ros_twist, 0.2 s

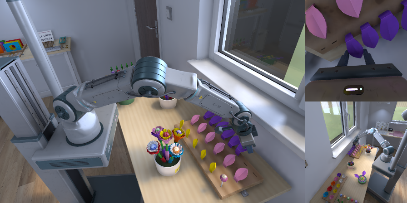R 767 -70 47, 39 9 -91, 7 99 13, 45. Base. Camera 410 -601 704, -4 81 -59, 100 -1 -9

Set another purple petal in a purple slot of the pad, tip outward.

twist: {linear: {x: -0.029, y: -0.003, z: 0.066}, angular: {x: 0.00, y: 0.00, z: 0.00}}
gripper: {position: 0.044}
cmd_vel: {linear: {x: 0.000, y: 0.000}, angular: {z: 0.00}}
